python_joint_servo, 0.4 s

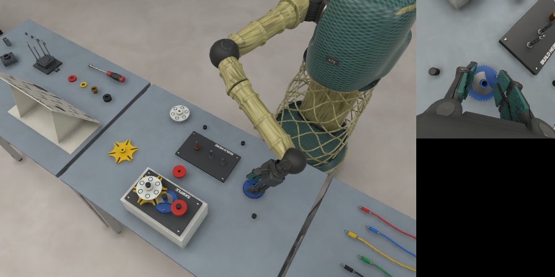R joints 92 12 80 85 72 98 128, 824 58 51, 26 -38 -89, -82 -57 1, 46. Torso joints 573. Camera 1325 259 1173, -41 -35 -84, -65 76 0
arm.servo_j([1.608, 0.211, 1.394, 1.481, 1.250, 1.705, 2.228])
arm.gripper.move(0.046)
torso.move(0.573)

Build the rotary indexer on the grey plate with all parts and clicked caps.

arm.gripper.move(0.000)
